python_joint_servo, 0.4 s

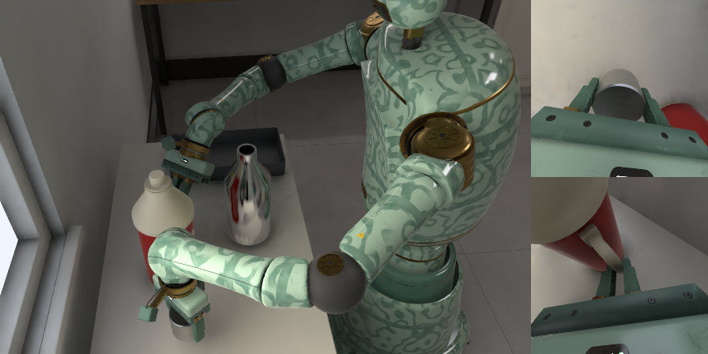R joints 75 16 -72 82 -137 61 -12, 620 58 838, 38 58 -72, 84 -54 0, 13. L joints 89 50 -90 80 -126 96 -136, 573 347 789, -1 1 -100, 68 -73 -2, 67. Torso joints 231. Base. Camera 441 942 1688, -3 -75 -66, -100 4 0
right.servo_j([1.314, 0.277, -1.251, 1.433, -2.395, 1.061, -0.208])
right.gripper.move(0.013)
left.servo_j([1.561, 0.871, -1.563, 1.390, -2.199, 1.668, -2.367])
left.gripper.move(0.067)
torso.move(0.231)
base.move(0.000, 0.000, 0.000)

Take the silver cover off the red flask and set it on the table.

right.servo_j([1.313, 0.275, -1.252, 1.432, -2.399, 1.060, -0.207])
right.gripper.move(0.000)
left.servo_j([1.433, 0.821, -1.519, 1.302, -2.224, 1.570, -2.349])
left.gripper.move(0.057)
